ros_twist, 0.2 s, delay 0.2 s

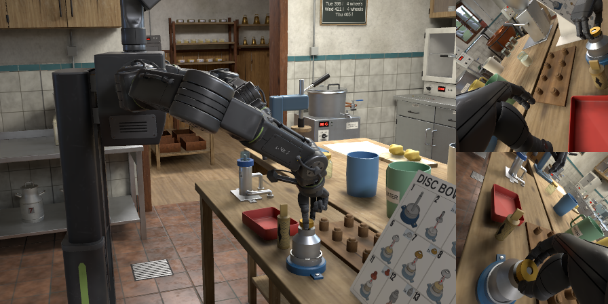R 455 -280 117, -1 -3 -100, 43 90 -3, 26, tips 12 20 104, 20 60 106, 5 59 106, -8 33 50, -18 33 45. L 445 26 202, 0 0 -100, -87 50 0, 60, tips 13 -3 104, 20 -76 105, 6 -75 105, -9 -34 55, -18 -32 50. Base. Camera 156 -1349 546, 10 97 -23, 99 -11 -2

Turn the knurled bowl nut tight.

right_twist: {linear: {x: 0.004, y: -0.001, z: -0.002}, angular: {x: 0.00, y: 0.00, z: -1.44}}
right_gripper: {position: 0.011}
right_thumb: {thumb_x: 0.000, thumb_y: 0.000, thumb_z: 0.000}
right_index: {index_x: 0.000, index_y: 0.000, index_z: 0.000}
right_middle: {middle_x: 0.000, middle_y: 0.000, middle_z: 0.000}
right_ring: {ring_x: 0.000, ring_y: 0.000, ring_z: 0.000}
right_little: {little_x: 0.000, little_y: 0.000, little_z: 0.000}
left_twist: {linear: {x: 0.003, y: -0.003, z: -0.001}, angular: {x: 0.00, y: 0.00, z: 0.00}}
left_gripper: {position: 0.060}
left_thumb: {thumb_x: 0.000, thumb_y: 0.000, thumb_z: 0.000}
left_index: {index_x: 0.000, index_y: 0.000, index_z: 0.000}
left_middle: {middle_x: 0.000, middle_y: 0.000, middle_z: 0.000}
left_ring: {ring_x: 0.000, ring_y: 0.000, ring_z: 0.000}
left_little: {little_x: 0.000, little_y: 0.000, little_z: 0.000}
cmd_vel: {linear: {x: 0.000, y: 0.000}, angular: {z: 0.00}}
